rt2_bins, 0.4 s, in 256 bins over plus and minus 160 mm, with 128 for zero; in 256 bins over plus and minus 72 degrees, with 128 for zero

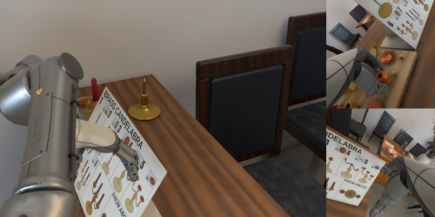R 511 -136 289, 1 0 -100, 100 0 1, 104, tips 9 -10 133, 25 112 135, 7 113 135, -11 113 131. L 436 394 57, 0 0 -100, -91 42 0, 35, tips 15 -26 134, 26 -77 135, 6 -77 135, -11 -46 61. Base. Camera 481 -720 806, 22 82 -53, 97 -25 2

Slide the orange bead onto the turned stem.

0 128 128 128 128 128 128 0 128 128 128 128 128 128 128 128 128 128 128 128 156 128 159 127 127 134 205 128 128 128 128 128 128 129 129 128 128 128 128 128 128 128
